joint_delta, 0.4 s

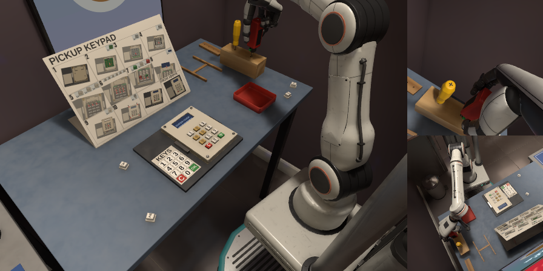R joints 15 16 81 -56 80 51, 644 -265 1026, 4 3 -100, 18 -98 -2, 62, tips 22 25 176, 33 108 178, 9 109 178, -14 57 94, -31 56 84. Torso joints 380. Base. Camera -52 531 1542, 54 -43 -73, -61 -79 1

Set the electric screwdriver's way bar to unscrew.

R492513491475520492499t500501500i500498500m500498500r500500500l500500500 B500500500
